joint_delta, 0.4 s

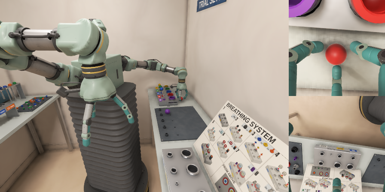R joints 5 121 3 110 -91 105 76, 329 -462 337, 0 0 -100, 0 100 0, 142, tips 0 -82 147, 71 41 147, -71 41 147. L joints 61 66 -71 81 -130 97 129, 475 499 18, 0 0 -100, -81 58 0, 49, tips 0 33 147, 28 -16 147, -28 -16 147. Torso joints 366. Base. Camera 578 -784 583, -31 87 -39, 95 31 -5

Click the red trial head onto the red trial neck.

L497498501502499497505497t500497500i497501500m502501500
